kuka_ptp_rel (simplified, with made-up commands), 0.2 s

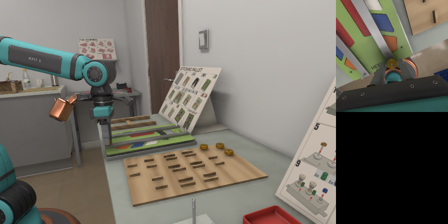R joints 43 -16 121 0 75 168, 370 -286 52, 0 1 -100, -52 -85 0, 36. Camera 112 -980 310, 58 78 -24, 79 -61 -4

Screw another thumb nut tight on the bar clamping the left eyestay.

PTP_REL {A1 -0.09, A2 -0.01, A3 -1.68, A4 -0.32, A5 1.33, A6 -0.32}
